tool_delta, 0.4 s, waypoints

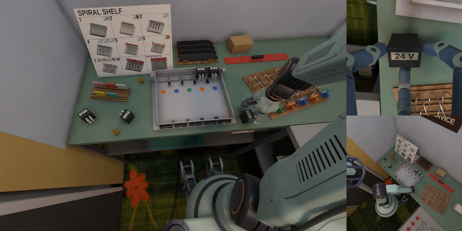R 346 545 264, 0 100 -1, 31 1 95, 46, tips 0 -35 147, 32 18 147, -19 11 147. Base. Camera 602, 0 90 43, 100 0 0

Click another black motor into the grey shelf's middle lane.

R500500500500500500494t500500500i500500500m507495500 B500500500
